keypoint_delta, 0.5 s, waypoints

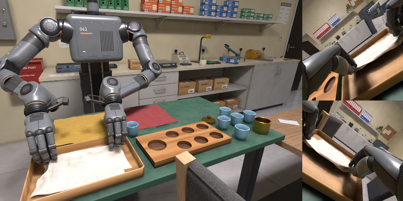R -288 327 432, 21 94 -28, 43 -35 -83, 0, tips 17 42 122, 24 56 124, 6 55 123, -13 53 121. L -121 331 507, 9 94 -34, -34 35 87, 0, tips 16 -40 124, 24 -53 126, 6 -52 125, -13 -48 121. Base. Camera 381, 0 34 94, 100 -1 0

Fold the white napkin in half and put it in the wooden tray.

R493520515497501504501498497t501507497i500495498m500499499r500500500 L493520515500500500500500500t503482493i499511496m500504498r500500500 B500500500
